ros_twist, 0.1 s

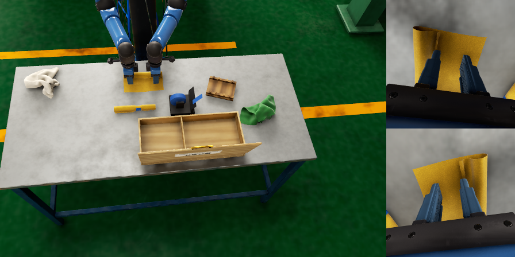R 454 -123 896, 0 0 -100, -100 7 0, 32. L 463 9 896, 0 0 -100, 100 -7 0, 34. Base. Camera 1534 -88 2312, -46 15 -88, 18 98 8

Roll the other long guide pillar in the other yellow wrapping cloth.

right_twist: {linear: {x: 0.003, y: 0.008, z: 0.017}, angular: {x: 0.00, y: 0.00, z: 0.00}}
right_gripper: {position: 0.032}
left_twist: {linear: {x: 0.007, y: 0.002, z: 0.022}, angular: {x: 0.00, y: 0.00, z: 0.00}}
left_gripper: {position: 0.034}
cmd_vel: {linear: {x: 0.000, y: 0.000}, angular: {z: 0.00}}
